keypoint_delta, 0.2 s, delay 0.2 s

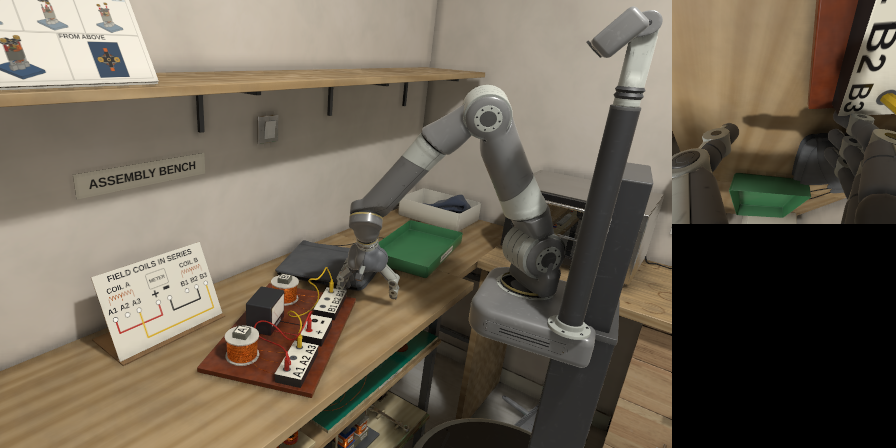R 136 695 1291, 12 94 32, -93 0 36, 123, tips 0 -74 176, 30 73 178, 0 72 178, -30 72 178. Base. Camera 743, 2 36 93, 100 -5 0

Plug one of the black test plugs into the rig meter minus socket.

R495500459496501501505501497t500499500i500496501m500500500r500500500 B500500499
